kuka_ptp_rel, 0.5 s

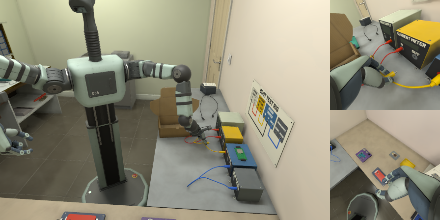R joints 150 50 30 87 54 -52 -18, 483 -299 384, -37 65 -67, 81 -14 -57, 13, tips 12 22 104, 12 59 105, 5 36 62, -8 34 56. L joints 104 28 10 91 56 -2 125, 405 494 57, 37 35 -86, 82 -56 12, 2, tips 13 -29 105, 13 -50 105, 5 -37 57, -8 -35 51. Torso joints 807. Base. Camera 1107 -145 788, -77 40 -49, 46 89 1

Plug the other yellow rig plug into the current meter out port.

R: PTP_REL {A1 0.04, A2 0.03, A3 -0.01, A4 0.05, A5 0.02, A6 0.02, A7 0.00}
L: PTP_REL {A1 -5.21, A2 1.50, A3 -2.27, A4 -15.82, A5 -3.58, A6 -7.46, A7 -7.95}
L: GRIP(0.0)
